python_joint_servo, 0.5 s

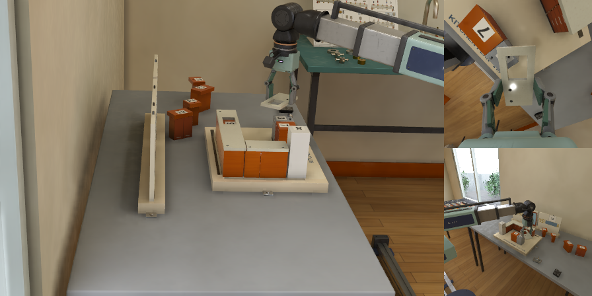R joints 35 97 94 92 0 -97 -92, 577 -366 114, 0 0 -100, 84 -54 0, 58. Torso joints 662. Camera 896 1551 717, -8 -93 -37, -100 6 5
arm.servo_j([0.607, 1.687, 0.094, 0.092, 0.002, -1.686, -1.608])
arm.gripper.move(0.058)
torso.move(0.662)

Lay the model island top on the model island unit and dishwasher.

arm.servo_j([0.532, 1.715, 0.077, 0.076, -0.001, -1.713, -1.970])
arm.gripper.move(0.048)
